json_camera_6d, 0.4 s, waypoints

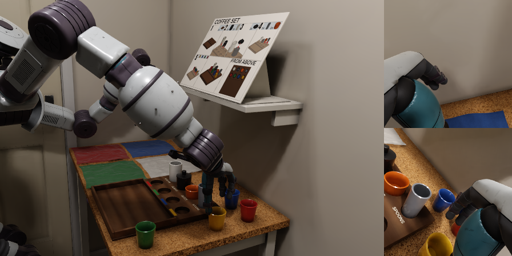R 79 225 1005, 2 94 34, 54 -29 79, 83, tips 21 6 153, 30 110 155, 5 110 155. L -159 -135 1680, -4 97 26, -71 16 -69, 119, tips 21 13 152, 30 -130 154, 6 -130 154. Base. Camera 570, 4 -97 -26
{"right": {"position": [0.079, 0.225, 1.005], "rotation": [-0.839, -0.168, 0.517, 0.544, -0.295, 0.786], "gripper": 0.083, "thumb": [0.021, 0.006, 0.153], "index": [0.030, 0.110, 0.155], "middle": [0.005, 0.110, 0.155]}, "left": {"position": [-0.159, -0.135, 1.680], "rotation": [0.708, 0.205, -0.676, -0.705, 0.157, -0.691], "gripper": 0.119, "thumb": [0.021, 0.013, 0.152], "index": [0.030, -0.130, 0.154], "middle": [0.006, -0.130, 0.154]}, "base": [0.000, 0.000, 0.000]}

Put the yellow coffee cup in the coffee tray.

{"right": {"position": [0.077, 0.266, 1.016], "rotation": [-0.839, -0.168, 0.518, 0.544, -0.294, 0.786], "gripper": 0.084, "thumb": [0.021, 0.006, 0.153], "index": [0.030, 0.110, 0.155], "middle": [0.005, 0.110, 0.155]}, "left": {"position": [-0.159, -0.135, 1.680], "rotation": [0.708, 0.205, -0.675, -0.705, 0.157, -0.692], "gripper": 0.119, "thumb": [0.021, 0.013, 0.152], "index": [0.030, -0.130, 0.154], "middle": [0.006, -0.130, 0.154]}, "base": [0.000, 0.000, 0.000]}
